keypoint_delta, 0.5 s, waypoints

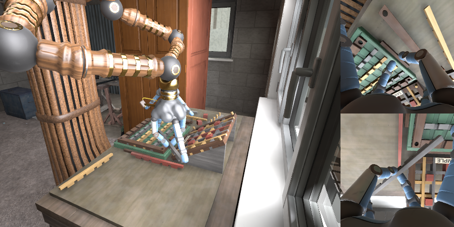R -5 398 679, 0 100 -1, 93 0 37, 5, tips 0 -12 178, 139 0 162, 0 12 178, -140 0 163. L -15 448 1101, 0 100 0, 39 0 92, 17, tips 0 18 179, 144 0 160, 0 -18 179, -145 0 159. Base. Camera 531, 0 38 93, 100 1 0

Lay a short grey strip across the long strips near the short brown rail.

R418507673510500494488500508t500523484i500500500m500465473r499500499 L572506670496500498501500506t500500500i503500497m500500500r498500499 B500500500
